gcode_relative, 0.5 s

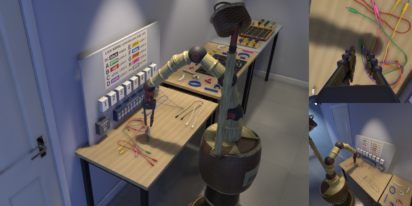R 512 271 151, -7 8 -99, 78 62 0, 25. Base. Camera -832 1452 1453, 62 -57 -54, -67 -74 1

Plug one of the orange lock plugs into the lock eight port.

G91 G1 X-8.4 Y10.7 Z-92.9 A-0.3 B-0.4 C0.0 S19.1
